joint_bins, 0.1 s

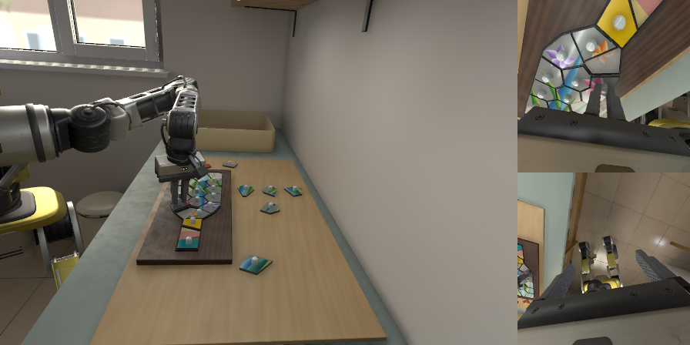R joints 155 29 -110 93 -35 103 -120, 320 -118 331, 0 0 -100, 0 -100 0, 110. L joints 60 113 -57 139 -74 96 22, 188 384 51, -21 1 -98, -11 -99 1, 12. Torso joints 223. Base. Camera 848 118 431, -72 57 -39, 60 80 7

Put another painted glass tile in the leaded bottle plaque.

128 128 128 128 128 128 128 255 127 128 127 128 127 127 128 1 128 128 128 128
